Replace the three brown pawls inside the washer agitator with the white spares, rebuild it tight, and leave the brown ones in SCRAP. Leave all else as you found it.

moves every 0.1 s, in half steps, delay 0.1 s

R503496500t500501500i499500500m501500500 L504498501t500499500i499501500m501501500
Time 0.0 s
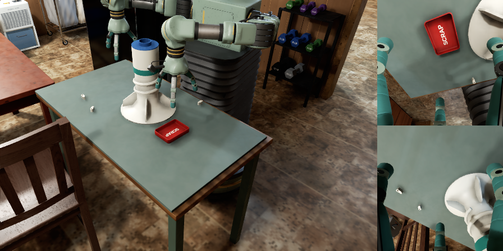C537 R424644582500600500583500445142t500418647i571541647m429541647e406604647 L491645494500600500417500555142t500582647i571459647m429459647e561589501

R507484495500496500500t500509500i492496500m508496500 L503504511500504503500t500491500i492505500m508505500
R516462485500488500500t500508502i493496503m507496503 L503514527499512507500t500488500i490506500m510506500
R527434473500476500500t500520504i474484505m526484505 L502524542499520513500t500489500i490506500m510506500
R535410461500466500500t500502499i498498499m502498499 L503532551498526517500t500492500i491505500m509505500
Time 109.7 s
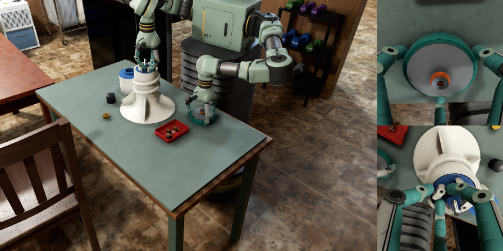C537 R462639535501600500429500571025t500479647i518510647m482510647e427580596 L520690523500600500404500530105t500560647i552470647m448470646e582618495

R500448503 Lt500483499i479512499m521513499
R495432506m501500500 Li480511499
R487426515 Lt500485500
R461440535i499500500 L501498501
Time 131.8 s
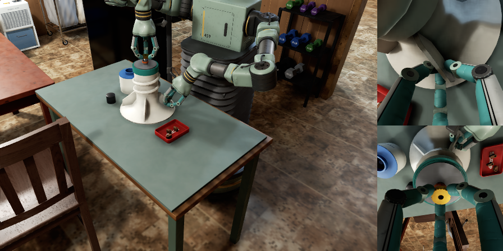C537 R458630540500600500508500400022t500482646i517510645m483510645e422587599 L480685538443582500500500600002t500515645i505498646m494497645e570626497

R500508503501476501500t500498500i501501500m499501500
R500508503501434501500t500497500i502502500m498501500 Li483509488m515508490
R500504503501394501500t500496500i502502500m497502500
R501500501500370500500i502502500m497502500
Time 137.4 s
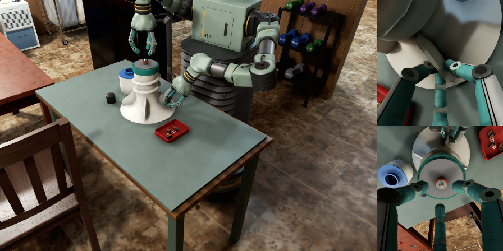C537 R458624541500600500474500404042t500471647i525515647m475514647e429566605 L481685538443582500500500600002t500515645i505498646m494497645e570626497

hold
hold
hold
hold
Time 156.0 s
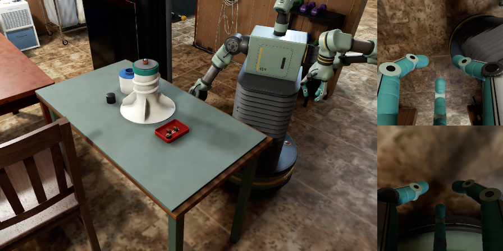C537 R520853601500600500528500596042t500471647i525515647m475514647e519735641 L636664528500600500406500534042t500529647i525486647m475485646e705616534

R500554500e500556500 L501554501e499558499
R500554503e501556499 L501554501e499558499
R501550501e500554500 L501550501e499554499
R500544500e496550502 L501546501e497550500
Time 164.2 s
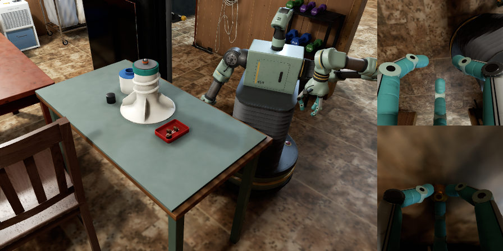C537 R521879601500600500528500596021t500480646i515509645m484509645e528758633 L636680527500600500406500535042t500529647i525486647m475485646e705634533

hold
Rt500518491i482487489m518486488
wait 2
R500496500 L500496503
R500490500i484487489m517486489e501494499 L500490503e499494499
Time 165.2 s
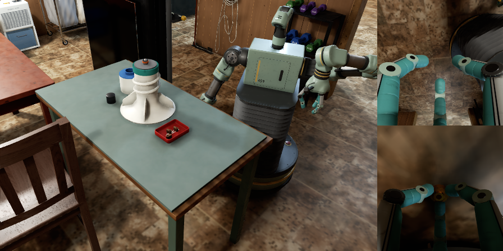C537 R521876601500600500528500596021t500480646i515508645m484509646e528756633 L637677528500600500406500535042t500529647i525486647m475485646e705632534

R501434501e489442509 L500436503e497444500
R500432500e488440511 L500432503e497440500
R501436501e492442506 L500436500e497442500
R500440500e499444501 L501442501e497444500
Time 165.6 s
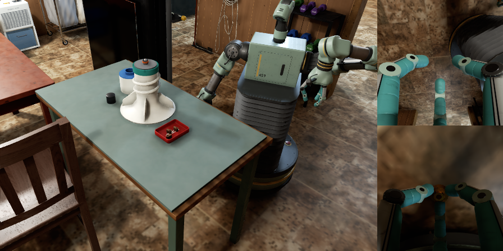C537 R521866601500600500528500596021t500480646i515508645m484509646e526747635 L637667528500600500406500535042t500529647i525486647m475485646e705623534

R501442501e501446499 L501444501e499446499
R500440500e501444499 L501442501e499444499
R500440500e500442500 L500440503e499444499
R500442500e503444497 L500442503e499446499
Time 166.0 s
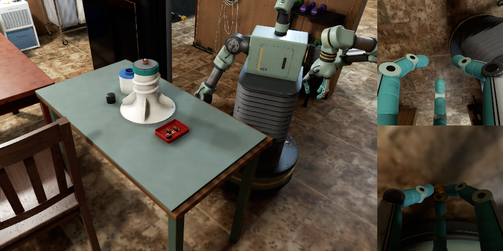C537 R521857601500600500528500596021t500480646i515508645m484509646e526738635 L637658528500600500406500535042t500529647i525486647m475485646e705614534

R500442500e500444497 L500442503e499444499
R501444501e503446497 L501444501e499446499
R500440500e499444499 L501442501e499444499
R500442500e503444497 L501444501e499446499
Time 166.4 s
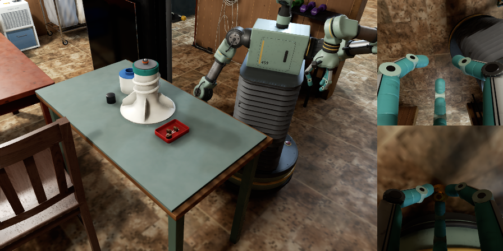C537 R521847601500600500528500596021t500480646i515508645m484509646e526729635 L637649528500600500406500535042t500529647i525486647m475485646e705605534

R500442500e501444499 L501442501e499446499
R501444501e504446496 L500446503e499448499
R501440501i485487490m516486490e499444499 L500442503e499446499
R501440501e500444497 L500442503e499444499
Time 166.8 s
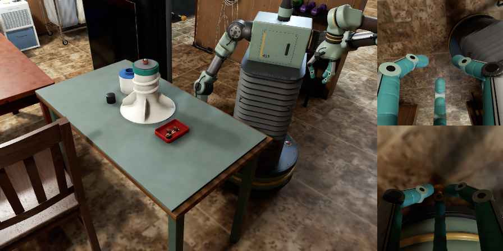C537 R521838601500600500528500596021t500480646i515508645m484509646e526719635 L637640528500600500406500534042t500529647i525486647m475485646e705596534

R500438500e499442499 L501438501e499442499
R500440500e501444499 L501440501e499444499
R500442500e503446497 L501442501e499444499
R500444500e503446497 L500444503e499446499
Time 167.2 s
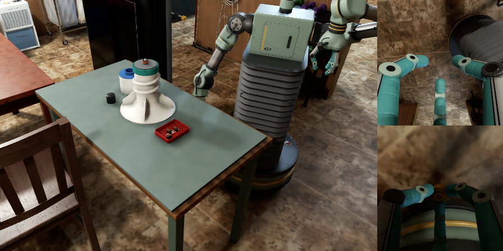C537 R521829601500600500528500596021t500480646i515508645m483509646e526710636 L637630528500600500406500535042t500529647i525486647m475485646e705586534

R501444501m516486490e503446497 L500444503e499446499
R500446500e504446493 L500446503e497448497
R500450500e511448488 L500452503e498452496
R500460500e517456481 L501462501e500460494
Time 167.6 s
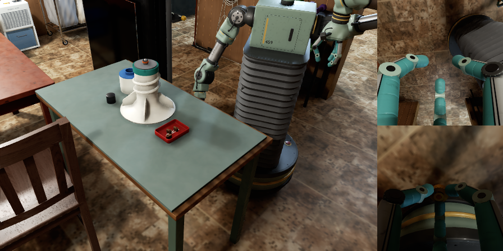C537 R521820601500600500528500596021t500480646i515508645m483509646e526701635 L637621528500600500406500534042t500529647i525486647m475485646e705577534

R501472501e513470485 L501474501e498472496
hold
Ri486487491m515486490
hold
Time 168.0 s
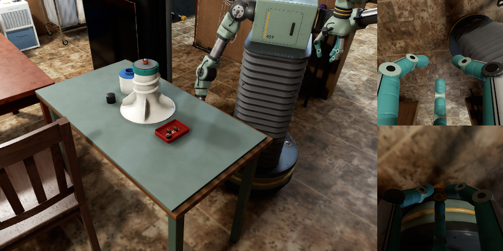C537 R522816601500600500528500596021t500480646i515508645m483509646e528695633 L637618528500600500406500535042t500529647i525486647m475485646e706572533

hold
hold
R500494500
R500480500
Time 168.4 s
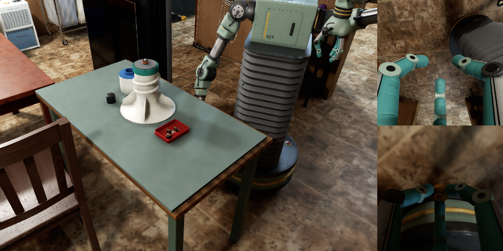C537 R521816601500600500528500596022t500480646i515508645m483509646e528695633 L637618528500600500406500534042t500529647i525486647m475485646e706572533

R501464501
R503444503500502500500
R506428505 L500496503
R507410504500504500500
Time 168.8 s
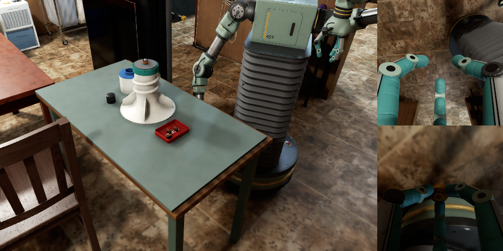C537 R522811601500600500529500596022t500480646i515508645m483509646e524693638 L637618528500600500406500535042t500529647i525486647m475485646e706572533

R509396505
R509386502500504500500
R511382502499506499500e427442540
R514380499499506499500e417430512
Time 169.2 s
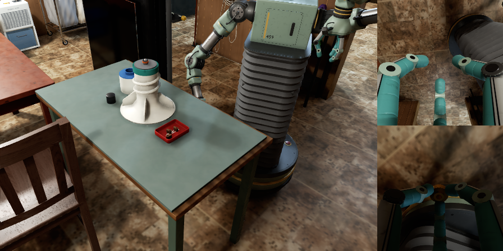C537 R523794602499600500531500595022t500480646i515508645m483509646e512686648 L637617528500600500406500534042t500529647i525486647m475485646e706572534

R517380502499508499500e406416483
R518380500500510500500e400402453
R517380505501510499500i487487491m515487491e404394433
R517380505501510499500e413388420
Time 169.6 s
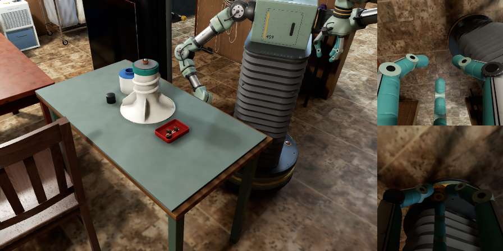C537 R525775601499600499535501594022t500480646i515508645m483509646e497673647 L637617528500600500406500534042t500529647i525486647m475485646e706572533

R513380506501508499500e424384416
R509380505501506499500e441396440
R504380504e454410470
R503380500e466426496
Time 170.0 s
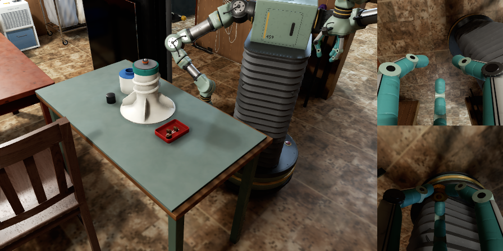C537 R527756602500600499539501592022t500480646i516508645m483509646e484655635 L637617528500600500406500535042t500529647i525486647m475485646e706571534

R503380497e471432509
R500380494
R498380493
R497382489
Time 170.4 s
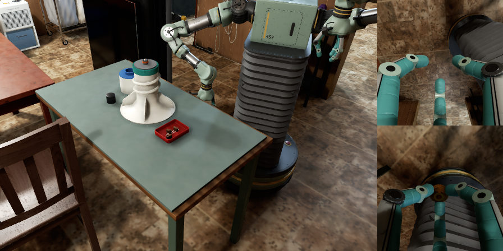C537 R527736601500600500539500592022t500480646i516508645m483509646e479643636 L637617528500600500406500535042t500529647i525486647m475485646e706571534

R497382489
R495382485
R496382480
R495384469500498500500
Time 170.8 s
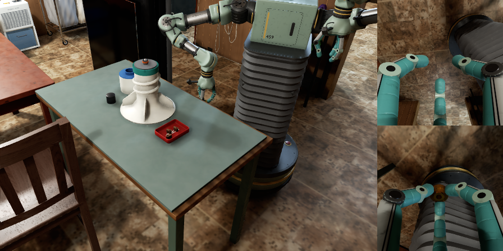C537 R526717599500600500539500592022t500480646i516508645m483509646e476633639 L637617528500600500406500535042t500529647i525486647m475485646e706571534

R498388460500494500500
R497392449500492500500e495452463
R500396443501490501500e496456451
R501396442501488501500
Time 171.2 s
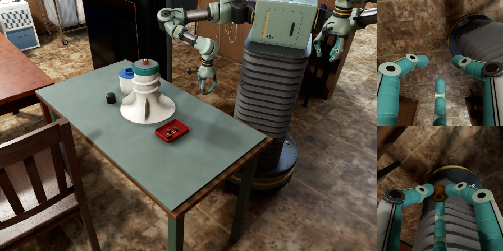C537 R526699592500600500536500593022t500480646i516508645m483509646e474625638 L637617528500600500406500534042t500529647i525486647m475485646e706571534

R502396443500486500500
R506392449500486500500
R507392450500484500500
R511390451500484500500
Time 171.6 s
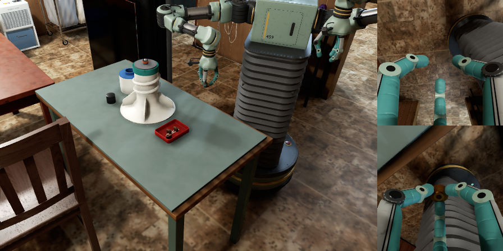C537 R526682583500600500529500596022t500480646i516508645m483509646e474618630 L637617528500600500406500535042t500529647i525486647m475485646e706571534

R514392451500482500500
R517392454500482500500
R520392454500482500500
R524392452500482500500
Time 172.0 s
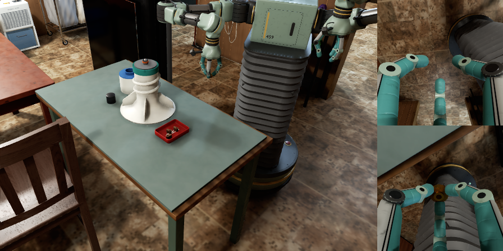C537 R528665575500600500520500598022t500480646i516508645m483509646e475610622 L637617528500600500406500535042t500529647i525486647m475485646e706571534

R527392452500482500500 L500496503500500503500
R528394450500480500500 L495494503503498511500
R533396451500482500500 L489490503507496522500
R540398450500482500500i488487492m514487492 L480486504512496532500
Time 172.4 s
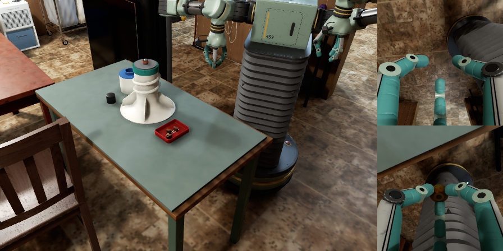C537 R532647566500600500509500600022t500480646i516508645m483509646e478601612 L636617528497600501406497534042t500529647i525486647m475485646e706572534

R545402449500484500500 L478484504514494539500
R555408450499488499500 L476484506515494540500
R562412451497492495500 L476484506515494540500
R570416455494496486500t500517491i489488493m513488492 L475484507515494540500
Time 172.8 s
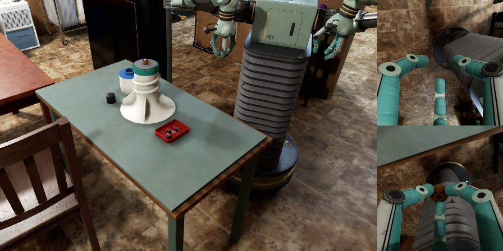C537 R540632558500600500501500600022t500480646i516508645m483509646e485590601 L632615528476597508408475530042t500529647i525486647m475485646e711578533

R571420456492498476500t500516492i490489494m512488493 L473486506517494542500
R569428459490498467500m511489493 L473486506517494542500
R563436462486498461500i490489494 L473486506517496542500
R556446467485498457500t500515492 L472486507518496540500
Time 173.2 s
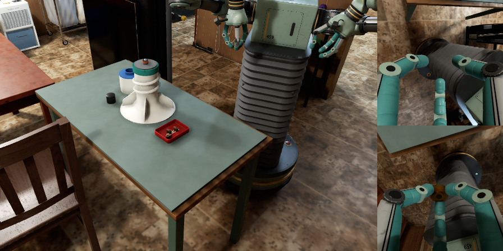C537 R552619550514599496499504600022t500480646i516508646m483509646e491585593 L627613529454588515416452524042t500529647i525486647m475485646e716587533

R551454473483498456500i491489494m510489494 L472486507518496540500
R547462478483500456500i491490494m510490494e491542495 L472486507518496540500
R543466482483500456500m510489493 L472486507518496540500
R539470484485500454500t500519491i488488492m513487492 L472486507518496540500
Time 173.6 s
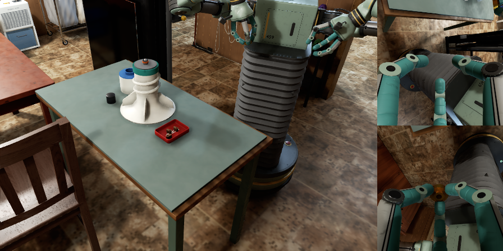C537 R561612545537592488500513599022t500480645i516508646m483509646e491590591 L622610530435573522428432517042t500529647i525486647m475485646e721595534

R539474486485498454500t500520490i486487491m515487491 L472486507518496540500
R536478487486498455500t500520489i485487490m515486490 L472486507518496540500
R536480489485500457500t500519490 L472488507518496540500
R533482490485500457500i486487491m514487491 L472488507518496540500
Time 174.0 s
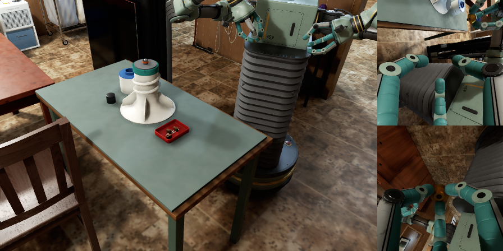C537 R568608542559578481504521598022t500480645i516508645m484509646e489599591 L616608531420554527445417508042t500529647i525486647m475485646e724603535

R535484491483500456500 L472488507518498540500e510548504
R534488492483500456500i485487490m515486490 L471486506519498539500e503546503
R534490492485500454500 L471488506519498539500
R534492495486500455500 L471488506521498540500
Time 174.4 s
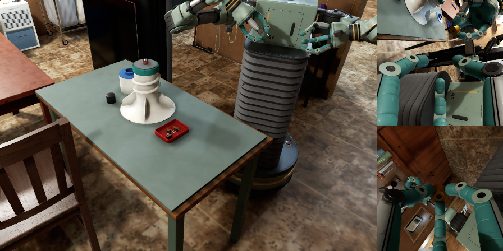C537 R575605540576559475510528596022t500480645i516508645m484509646e488611591 L611605532410532530465406498042t500529647i525486647m475485646e726611536

R534492495486500455500 L469488507521498540500
R534492495485500457500 L472488507519500539500
R534494498483500456500 L475488507516500533500
R534496498483500456500 L482492505511500523500
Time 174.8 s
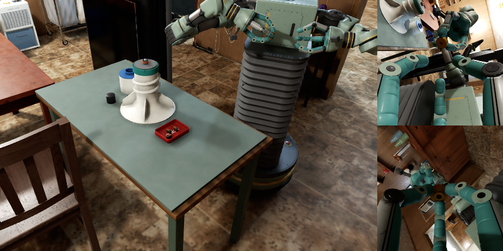C537 R580603539588537471518532593022t500480645i516508645m484509646e488625592 L607603532405508532487402487042t500529647i525486647m475485646e725620536

R535498499485500454500 L490494505
R533500500486500455500
R533500500486500458500
R521500500488500471500
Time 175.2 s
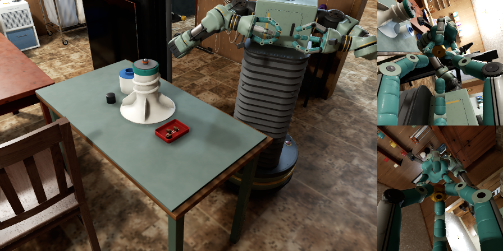C537 R586603538594511469526534591022t500480645i516508645m484509646e492641593 L605602532405500531494402483042t500529647i525486647m475485646e723626535

L500498503
R503498503
hold
hold
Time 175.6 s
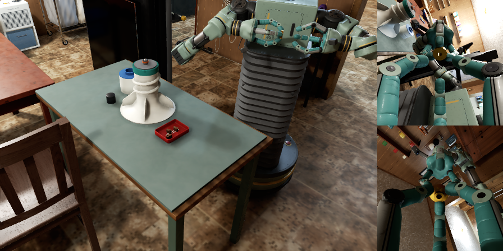C537 R588602538595500469529534589022t500480645i516508645m484509646e496649593 L605602532405500532494402483042t500529647i525486647m475485646e723626535

hold
hold
R499498504
L499498504
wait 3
L482496508
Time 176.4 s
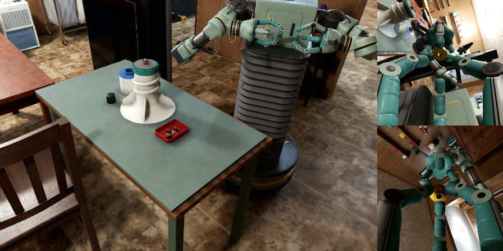C537 R588603538595500469529534589022t500480645i516508645m484509646e496649594 L605602533405500532494402483042t500529647i525486647m475485646e723626535

L464498513
L449498518
L446498519
L456498517
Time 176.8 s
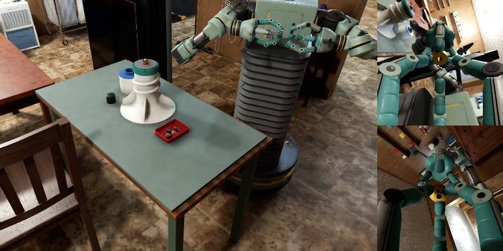C537 R588603538595500469529534589022t500480645i516508645m484509646e496649594 L599602534405500532494402483042t500529647i525486647m475485646e720626533

L465496515499498501500
R502496504 L474498511
L477498511
L484498509500500500500
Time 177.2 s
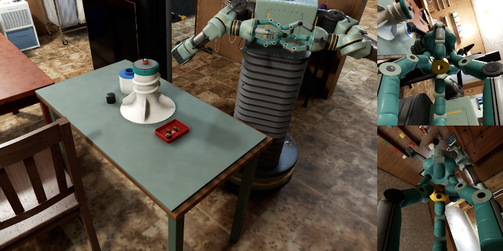C537 R588603538595500469529534589022t500480645i516508645m484509646e496649594 L593602536405500531495402483042t500529647i525486647m475485646e715625530

hold
hold
Lt500495500i496502500m503502500
Lm504502500
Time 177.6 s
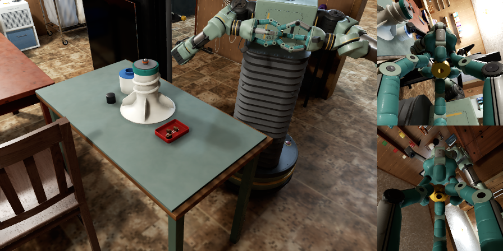C537 R588602538595500469529534589022t500480645i516508645m484509646e496649594 L592602537405500531495402483042t500529647i525486647m475485646e714624528

Ri484487490m514485490 Lt500495500i496502500m504502500
Lt500495500i496503500m504502500
Lt500495500i496503500m504502500
Lt500499500i499501500m500501500
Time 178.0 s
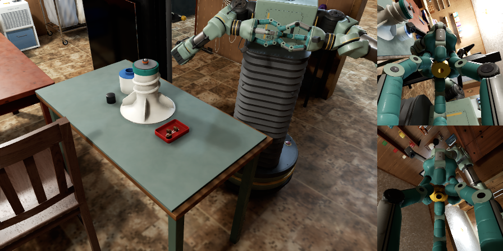C537 R588602538595500469529534589022t500480645i516508645m483509646e496649594 L592602537405500531495402483031t500523647i520488647m480488646e714624528

Lt500491496i489506495m511507495
Lt500484492i480511489m519511489
Lt500488494i486507492m513507493
Lt500486493i483509490m515509491
Lt500484493i482510489m518510490
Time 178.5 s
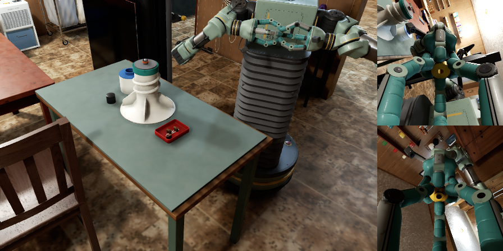C537 R588603538595500469529534589022t500480645i516508645m483509646e496649593 L592602537405500531495402483022t500520646i516491645m484491645e714624528

Lt500482490i478512486m521512486
Lt500478488i475514483m525514483
Lt500476486i472515480m527516480
Lt500475485i470516477m529517478
Rt500510496i492493496m507492496 Lt500474485
Rt500499500i499500500m501500500 Li470516477m530518477
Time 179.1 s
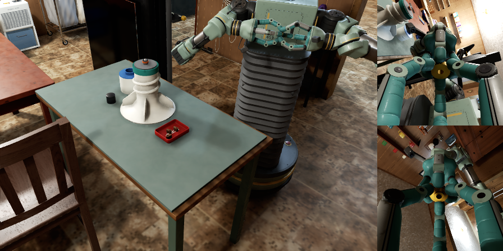C537 R588603538595500469529534589022t500480645i516508645m483509646e496649593 L592602537405500531495402483021t500519645i516492645m484491644e714624528

Rt500498500i501501500m499501500 Lt500474484i469517476m531518476
Rt500497500i502501500m498501500
Rt500497499i503501499m496501499 Lt500476486i471515479m529517478
Rt500496500i505503499m494503499 Lt500482491i477512486m523514485
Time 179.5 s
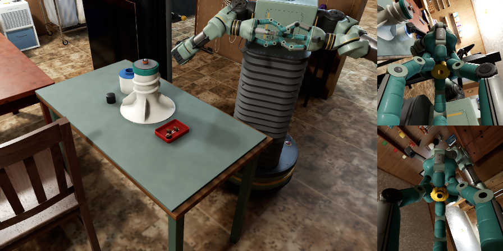C537 R588602538595500469529535589028t500477646i519510646m481511646e496649594 L592602537405500531495402483021t500518645i516492644m484490644e714624528

Rt500496501i506504500m494503500 Lt500481490i476512485m523515484
Ri505503501 Li476512484m524515484
R492498506t500498501m498501501
R474498511
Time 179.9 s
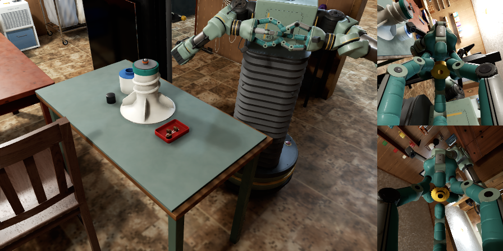C537 R588602538595500469529534589039t500473646i524514646m476513646e496649594 L592602537405500531495402483021t500519645i516491645m484490645e714624529

R457498518t500499500
R446498521
R442502523499500504500
R437506519492500515500
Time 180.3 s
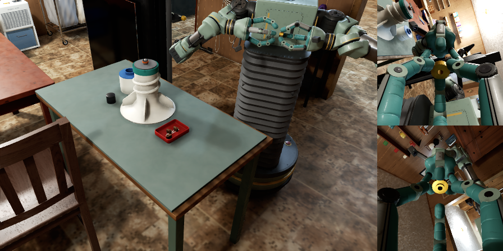C537 R581602540595500468530534589040t500472646i524514646m475514647e493650598 L592602537405500531495402483021t500519645i516491645m484490645e714624529

R427512518486498531500 L493500499512500489500
R409518518477494549500 L481504494531498471500
R396520520471490565500 L468506490551496455500
R389520522469486574500 L464508489563490444500
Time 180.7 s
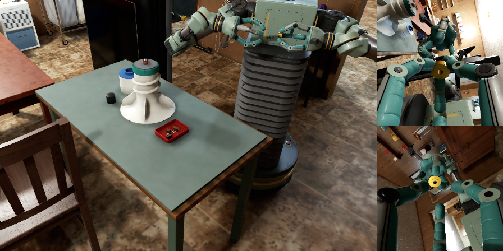C537 R569606543594515469521547586040t500472646i524514646m475514647e487645605 L590603536405505531487404474021t500519645i516491645m484490645e713622528

R392520522468480578500 L464508489569486438500e464382484
R398520521468476578500 L467508489570482437500e464378489
R405518520470470578500 L471508490569478438500e457382494
R408518519475466577500 L471506490567472437500t500480490i474513483m525516482
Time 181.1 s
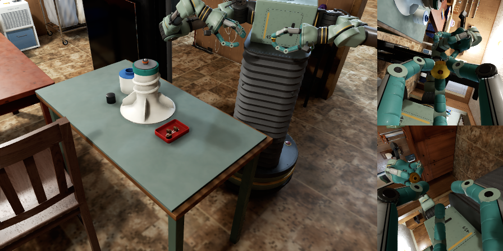C537 R550610546583548473488564576040t500472646i524514647m475514647e480628611 L584606534408525530461431439021t500519645i516491645m484490645e708604525

R410518519477462576500 L473506492566468438500t500481491i476512485m523516484
R412518518480458573500 L473504492563464438500t500480489i474513483m525516482
R412518518483454573500 L473506492562460440500i475512483
R409520518487450572500 L474504493560456441500t500480489i476512484m524515483
